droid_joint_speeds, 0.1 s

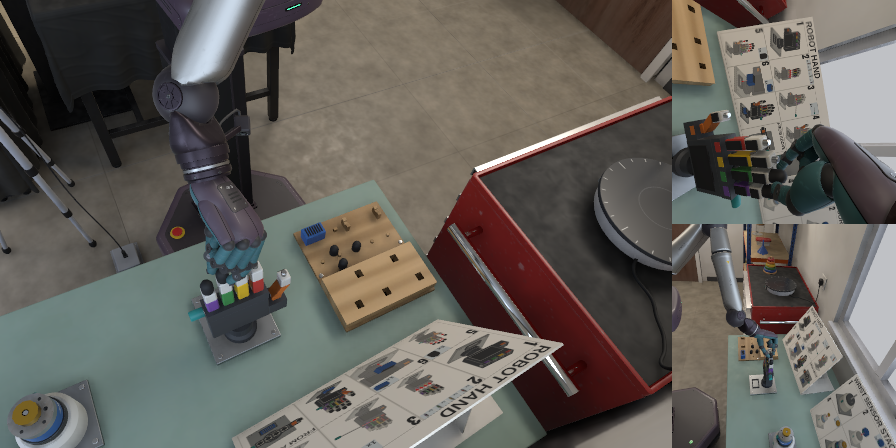R joints -2 50 -43 114 -50 -44 10, 521 -253 237, 21 -49 -85, 92 39 0, 6, tips 14 32 124, 18 61 126, 6 45 63, -10 43 56, -22 42 51. Torso joints 872. Base. Camera 816 -347 839, -39 38 -84, 57 81 11

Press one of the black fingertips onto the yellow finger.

[-0.07, -0.14, -0.03, 0.06, -0.08, 0.08, 0.05, 0.87, 0.004, -0.030, 0.001, 0.002, 0.027, 0.001, 0.000, -0.011, 0.030, 0.001, -0.012, 0.020, 0.000, 0.000, 0.000, 0.001, 0.000, 0.000, 0.00]
